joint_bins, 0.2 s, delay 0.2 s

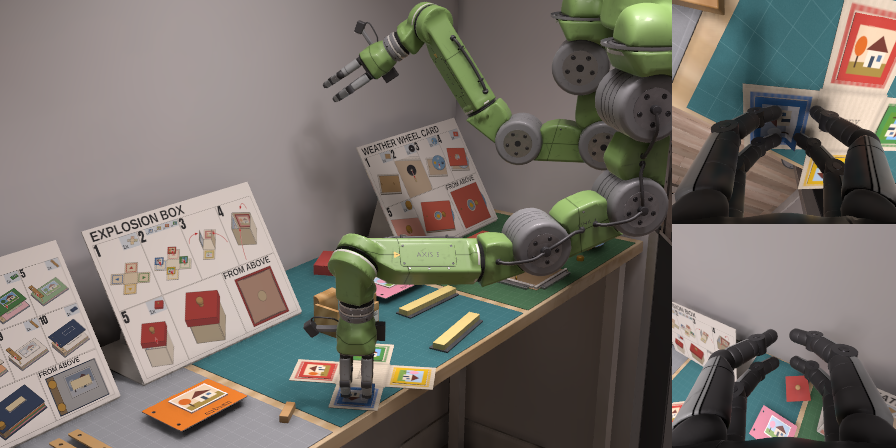R joints 17 -19 96 70 39 -112 125, 582 -338 441, 80 -20 -57, -24 -97 0, 12, tips 18 -14 147, 18 14 147, -18 14 147, -18 -14 147. L joints 8 1 55 37 45 -116 117, 547 237 15, 0 -11 -99, -7 -99 11, 31, tips 18 36 148, 18 -10 144, -18 -10 144, -18 18 148. Torso joints 728. Base. Camera 568 1766 833, 1 -95 -32, -100 0 -1

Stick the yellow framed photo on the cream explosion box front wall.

128 128 128 128 128 128 128 26 128 128 128 128 128 128 128 128 128 128 128 128 129 129 128 126 132 128 127 49 128 126 128 128 133 127 128 132 128 128 127 127 128 128 128 128
